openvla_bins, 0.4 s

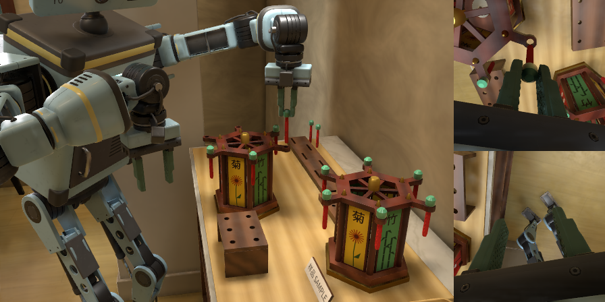R -149 62 911, 3 92 40, -84 24 -49, 52. L 156 -103 1136, 2 92 40, 96 9 -25, 18. Base. Camera 683, -3 -92 -40

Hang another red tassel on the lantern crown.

128 128 128 128 128 128 120 129 135 132 128 128 128 30 128 128 128
